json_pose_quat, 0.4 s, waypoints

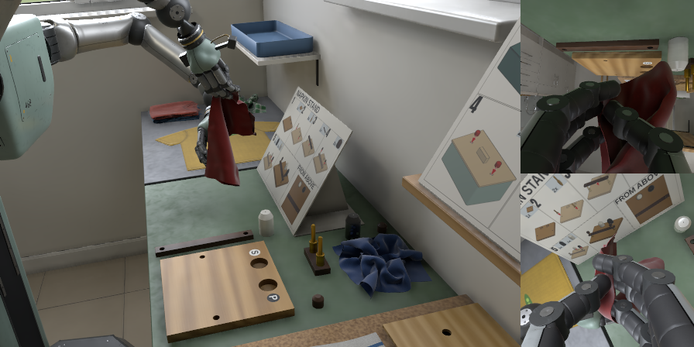R 568 68 350, 44 23 -87, -26 -89 -37, 0, tips 0 -6 145, 23 -4 144, 0 9 150, -23 -4 144. L 507 108 149, -10 -86 -50, 99 -11 0, 0, tips 0 5 145, 23 2 144, 0 -11 148, -23 5 144. Base. Camera 561 -1077 662, 6 90 -43, 99 -9 -6
{"right": {"position": [0.568, 0.068, 0.350], "rotation": [0.156, -0.951, 0.170, -0.206], "gripper": 0.000, "thumb": [0.000, -0.006, 0.145], "index": [0.023, -0.004, 0.144], "middle": [0.000, 0.009, 0.150], "ring": [-0.023, -0.004, 0.144]}, "left": {"position": [0.507, 0.108, 0.149], "rotation": [0.334, 0.644, 0.577, -0.375], "gripper": 0.000, "thumb": [0.000, 0.005, 0.145], "index": [0.023, 0.002, 0.144], "middle": [0.000, -0.011, 0.148], "ring": [-0.023, 0.005, 0.144]}, "base": [0.000, 0.000, 0.000]}

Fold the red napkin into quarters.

{"right": {"thumb": [0.000, 0.006, 0.139], "index": [0.023, -0.003, 0.145], "middle": [0.000, -0.005, 0.144], "ring": [-0.023, -0.005, 0.144]}, "left": {"position": [0.507, 0.136, 0.166], "rotation": [0.316, 0.627, 0.631, -0.331], "thumb": [0.000, -0.007, 0.139], "middle": [0.000, -0.001, 0.144]}}
